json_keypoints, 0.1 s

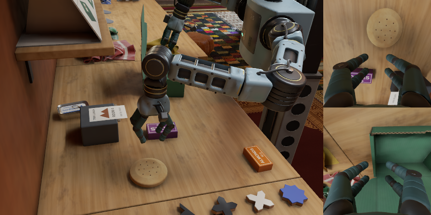R 426 -132 929, 34 0 -94, 2 100 0, 37, tips 19 -26 131, 19 27 131, -19 26 131, -19 -27 131. L 488 450 883, 6 -1 -100, 96 27 6, 37, tips 18 27 131, 19 -27 131, -19 -27 131, -19 26 131. Base. Camera 486 1124 1396, -3 -85 -53, -100 2 3
{"right": {"points": [385.1, -131.2, 1041.6, 425.9, -160.1, 928.9, 426.8, -103.2, 929.0], "thumb": [18.7, -26.2, 130.7], "index": [18.6, 26.9, 130.8], "middle": [-18.6, 26.4, 130.8], "ring": [-18.6, -26.6, 131.0]}, "left": {"points": [480.3, 452.0, 1003.1, 515.4, 458.2, 884.9, 460.1, 442.7, 881.7], "thumb": [18.1, 26.9, 130.9], "index": [18.6, -26.7, 131.1], "middle": [-18.6, -26.7, 131.0], "ring": [-18.6, 25.9, 131.0]}, "base": [0.0, 0.0, 0.000]}

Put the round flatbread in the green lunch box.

{"right": {"points": [385.1, -131.4, 1041.4, 425.8, -160.5, 928.7, 426.8, -103.4, 928.8], "thumb": [18.7, -27.2, 131.0], "index": [18.6, 26.8, 130.6], "middle": [-18.6, 26.7, 130.6], "ring": [-18.6, -26.9, 130.6]}, "left": {"points": [497.6, 516.4, 994.5, 526.9, 516.9, 874.7, 469.8, 514.9, 874.3], "index": [18.6, -26.4, 131.1], "middle": [-18.6, -26.9, 131.5], "ring": [-18.6, 26.3, 131.1]}, "base": [0.2, 0.1, 0.000]}
